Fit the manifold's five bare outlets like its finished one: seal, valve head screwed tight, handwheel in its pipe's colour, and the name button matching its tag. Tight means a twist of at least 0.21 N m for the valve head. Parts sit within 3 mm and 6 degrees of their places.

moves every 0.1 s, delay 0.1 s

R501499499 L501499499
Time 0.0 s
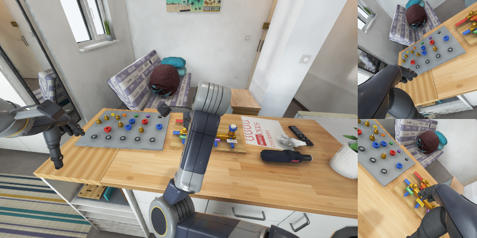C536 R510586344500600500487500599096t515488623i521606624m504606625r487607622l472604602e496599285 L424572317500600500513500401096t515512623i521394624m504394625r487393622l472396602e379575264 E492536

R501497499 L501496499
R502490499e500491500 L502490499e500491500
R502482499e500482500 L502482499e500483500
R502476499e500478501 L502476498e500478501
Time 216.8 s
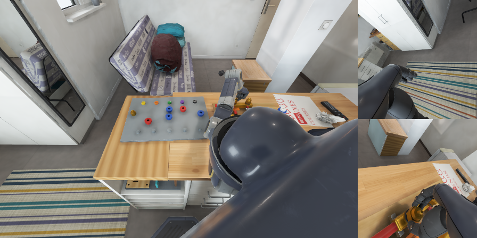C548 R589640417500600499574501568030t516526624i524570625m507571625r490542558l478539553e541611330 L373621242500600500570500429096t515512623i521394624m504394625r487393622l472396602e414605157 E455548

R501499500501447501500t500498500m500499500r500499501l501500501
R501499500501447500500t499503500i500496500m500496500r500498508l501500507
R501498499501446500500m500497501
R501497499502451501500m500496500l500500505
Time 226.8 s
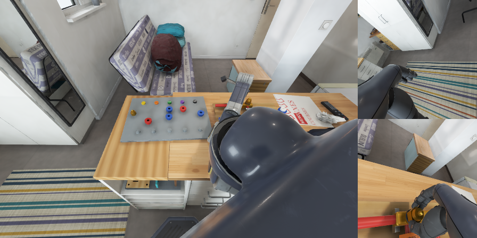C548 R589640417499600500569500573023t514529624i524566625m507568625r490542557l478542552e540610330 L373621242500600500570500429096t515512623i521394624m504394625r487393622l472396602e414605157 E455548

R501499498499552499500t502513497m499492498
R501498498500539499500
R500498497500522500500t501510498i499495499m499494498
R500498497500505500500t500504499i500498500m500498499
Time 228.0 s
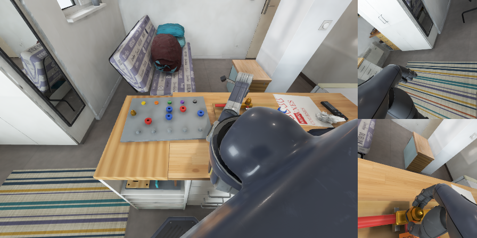C548 R589640417500600499537501593032t515525624i524571625m507572626r490543556l478542551e546610329 L373621242500600500570500429096t515512623i521394624m504394625r487393622l472396602e414605158 E455548

R501498500501445501500
R501497500502455501500i500496500m500496500r500499507
R500497499502472501500t500504499i499500500m500498499l500500501
R500498499502490500500t500511497i499498499m500496498r500501498l500501498
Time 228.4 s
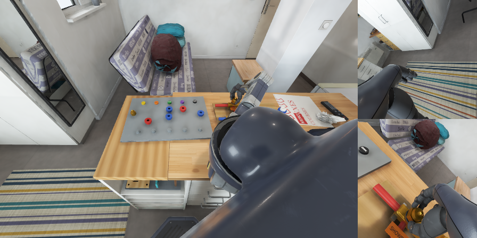C548 R589640417500600499467501594026t516526625i524567625m506567626r490540566l479539560e557599333 L373621242500600500570500429096t515512623i521394624m504394625r487393622l472396602e414605157 E455548

R499498499501504500500t501517495i499495498m500494497r500500497l501500497
R499498499501522500500t500511497i500497499m500496498r500500497l501501497
R500498500500542500500t500512497i500497499m500495498r500500497l501501497
R500498500500552500500t501513496i499496499r500500497
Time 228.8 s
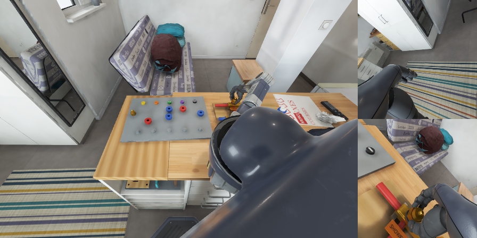C548 R589641417500600499485501599024t515528624i524567625m506568625r490540563l479539556e551607330 L373621242500600500570500429096t515512623i521394624m504394625r487393622l472396602e414605158 E455548

R500498499501553500500t501515496i499495499m500493498r500500497l500500498
R500498499501553499500r500500497l500500498
R501498499500553499500i499494499m500491497l500500498
R501498499500553499500r500501497l500501498
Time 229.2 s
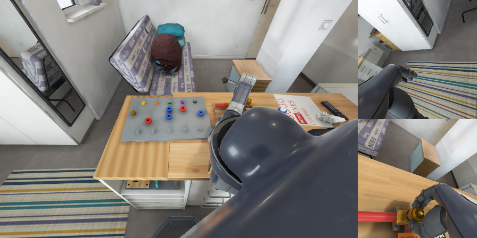C548 R589641417499600500561501579023t515530624i523567625m506568625r490540559l479540554e541611330 L373621242500600500570500429096t515512623i521394624m504394625r487393622l472396602e414605157 E455548

R501498499500554499500i499493498l500501498
R501498498500547499500
R501497498500531499500
R501497497500513500500t500508498i499496499m500495498
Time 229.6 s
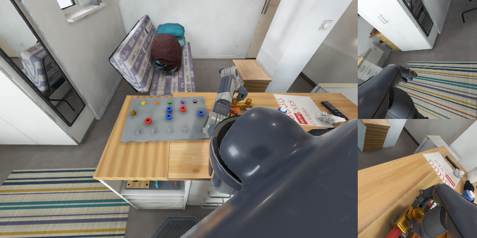C548 R589641417500600500598500519023t516529624i524567625m507568625r490541557l479541551e539600338 L373621242500600500570500429096t515512623i521394624m504394625r487393622l472396602e414605157 E455548

R501497497500498500500t500501500i500500501m500499500
R501497497500482500500t500499500i500502500m500502500l500500501
R500498498501463500500t499498500i500503500m500503500
R500499498501451501500t499497500i500504500m500504500
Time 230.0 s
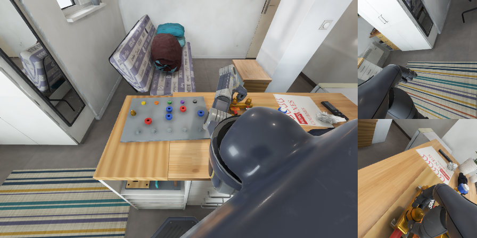C548 R589640417500600499595500531026t516527624i524568625m507569625r490541557l478541552e538606334 L373621242500600500570500429096t515512623i521394624m504394625r487393622l472396602e414605157 E455548

R500499498500448500500i500503500m500503500
R501499499501447500500i500501500r500500501
R501499500501447500500t500498500r500500503l500500502
R501499500501447501500t500503500i500496500m500495500r500499509l501498507
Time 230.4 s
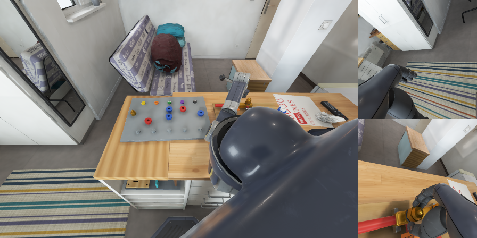C548 R589640417500600499545501589032t515525624i524572625m507572625r490541557l478541552e544611329 L373621242500600500570500429096t515512623i521394624m504394625r487393622l472396602e414605158 E455548

R501499499501446501500
R501498499502449501500i500496500m500495500
R500497499502464501500i500501500m500499500
R500497499502482501500t500508498i499498499m499497498r500500499l500500499
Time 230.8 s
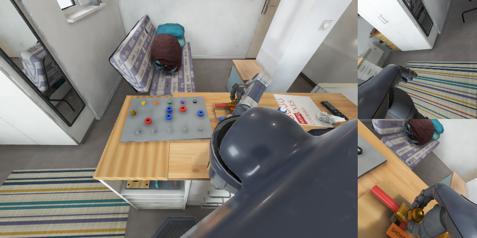C548 R589641417500600499471501596026t516526624i524567625m507568626r490540566l479539559e556600333 L373621242500600500570500429096t515512623i521394624m504394625r487393622l472396602e414605157 E455548

R500498499501498500500t501514496i499495499m499494498r500500497l500500497
R500498499500513500500t500511497i500496499m500496498
R499498500500532500500t500511497i500496499m500495498r500500497l501500497
R499499500500548500500t500512497i500496499m500494498r500500497l501501498
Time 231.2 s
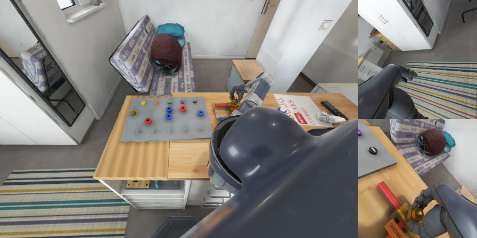C548 R589641417500600499477501597024t515529624i524566625m506568625r491540563l479539556e553605331 L373621242500600500570500429096t515512623i521394624m504394625r487393622l472396602e414605158 E455548

R500498499501553500500t501514496i499495499m500493498l501501498
R500498499501553500500t502516496r500500497l500500498
R500498499500553499500i499494499m500492498l500500498
R501499499500553499500i499493498m500491497r499500497l500500498
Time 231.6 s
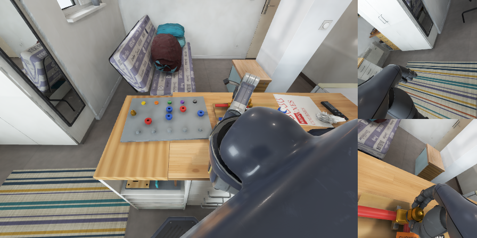C548 R589641417499600500553501585023t514530624i524566625m506568625r491540560l479540554e541611329 L373621242500600500570500429096t515512623i521394624m504394625r487393622l472396602e414605157 E455548

R501499499500553499500t502513496r499501498l500501498
R501498499500552499500t502511497i499494499m499493498
R501498499500539499500t501510497i499495499r500501499l500501499
R501498498500522499500t501508498i499496499m500495498r500501499
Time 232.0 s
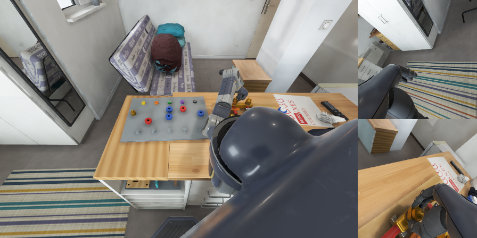C548 R589641417500600500597500524023t515529624i524566625m506568625r490541557l479541552e538602337 L373621242500600500570500429096t515512623i521394624m504394625r487393622l472396602e414605157 E455548

R501498497500505500500t500503499i500499499m501498499
R500498497500491500500t499500500i500501500m501501500r500499501l500499500
R500498498500473501500t499499500i500502500m500503500r500499501
R500499499500456501500t499498500i500503500m500504500
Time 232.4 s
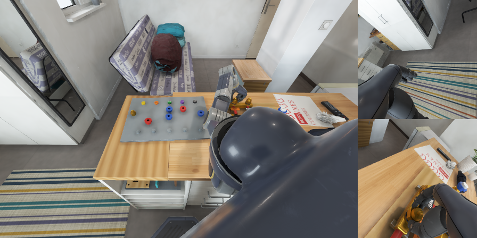C548 R589641417500600500597500524026t516528624i524568625m507568625r490540557l478541551e538605335 L373621242500600500570500429096t515512623i521394624m504394625r487393622l472396602e414605157 E455548

R500499498500449500500t500497500i500504500m500504500e509524478
R500499498500448500500m500502500
R500499499501447500500t500497500i500501500r500500501l501500501
R501499500501447500500t499500500m500499500r500500506l501499505
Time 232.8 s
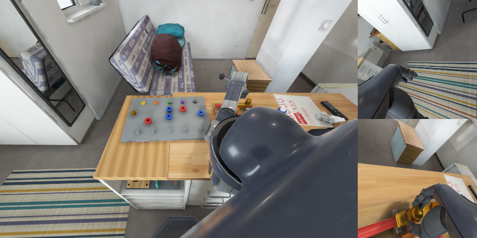C548 R589640417500600499554501584032t515525624i524572625m507572625r490540558l478540552e543611329 L373621242500600500570500429096t515512623i521394624m504394625r487393622l472396602e414605158 E455548

R501500500501447501500t500503500i500496500m500495500r500500508l501499508
R501499499501446501500t500504500
R501498499501456501500m500495500
R500497499501473501500i499500500m499499499
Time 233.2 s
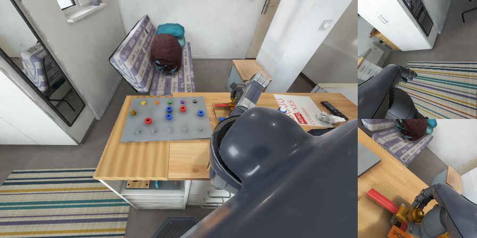C548 R589641417501600499478501597027t515526624i524568625m507568625r490540565l479539559e556601332 L373621242500600500570500429096t515512623i521394624m504394625r487393622l472396602e414605157 E455548

R500498499501487501500t500509498i499498500m499497499r500500498l500500498
R500498499501495500500t500516496i499495499m499494498r500500497
R500498499t501516495i499494498l501500497
Rt500517495i500493498m500491497r500500497l501501497
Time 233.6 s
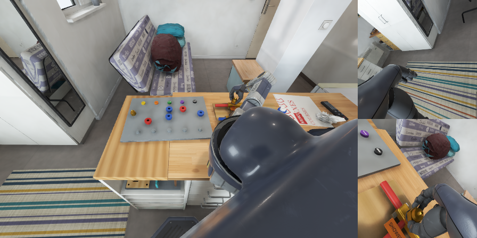C548 R589641417500600500460500592024t516528624i523566625m506567625r490540564l479539558e559598333 L373621242500600500570500429096t515512623i521394624m504394625r487393622l472396602e414605158 E455548

Rr500500497
R500498500500504501500l500500498
R500498499500510500500r500500497l500500498
R500498499500524500500t500515495i499495499m500493497l500500498
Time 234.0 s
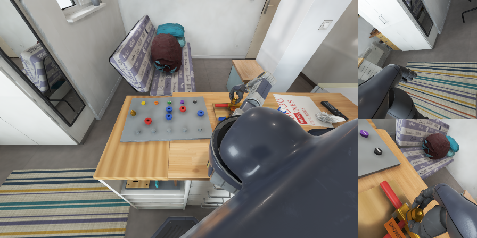C548 R589641417500600500464500593023t516528624i524565624m506567625r490540561l479540555e557600333 L373621242500600500570500429096t515512623i521394624m504394625r487393622l472396602e414605158 E455548

R500499499500541500500t500514496i499496499r500501497l500501498
R500499499500551500500t500513497m500493498l500501498
R500499499500553500500
R500499499500552499500t501513497r499501499l500501499
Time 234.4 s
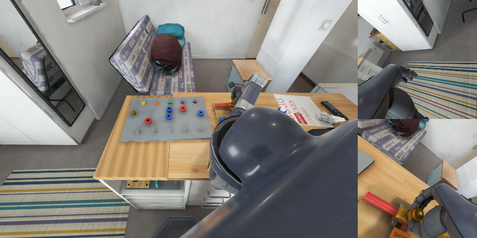C548 R589641417499600500526501597023t515529624i524566625m506567625r490541557l479541552e545611328 L373621242500600500570500429096t515512623i521394624m504394625r487393622l472396602e414605157 E455548

R500499499500552499500t502512497i499496499l500501499
R501499498500553500500t502509498i499497500m500494498r500501499
R501499498499554500500t502507498i499498500r500501499
R501499498499547499500t501507498m500495498
